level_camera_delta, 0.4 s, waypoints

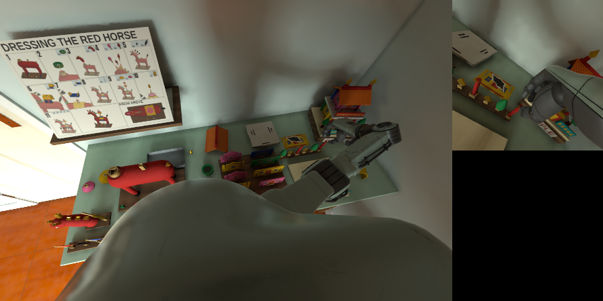R 518 717 480, -2 100 7, -20 -7 98, 21, tips 19 36 149, 31 76 150, 8 77 150, -14 48 80. Base. Head -19 60. Camera 840, 0 87 49, 100 0 0

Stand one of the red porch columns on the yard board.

R501531496500500499489t500505500i500494500m500494500r500500500 B500500500
